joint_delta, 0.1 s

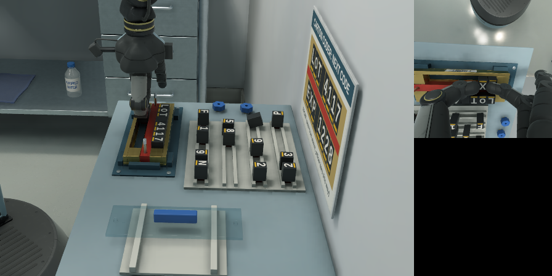R joints 3 48 32 118 -48 28 -64, 569 232 47, -3 4 -100, -62 78 5, 12, tips 0 -19 158, 30 112 167, 0 17 161, -30 112 167. Torso joints 628. Base. Camera 1296 -446 572, -54 66 -52, 77 64 2

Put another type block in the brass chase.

R503496504501504504497502t500499500i500499500m500501500r500500500 B500500500
